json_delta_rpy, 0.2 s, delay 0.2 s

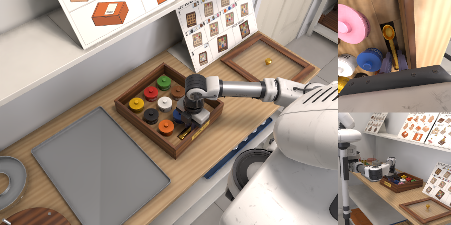R 550 -143 31, 0 0 -100, -100 -1 0, 17. Base. Camera 206 351 967, 39 -42 -82, -73 -68 1

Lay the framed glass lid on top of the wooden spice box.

{"arm": {"position": {"x": -2.2, "y": -37.0, "z": 23.0}}}
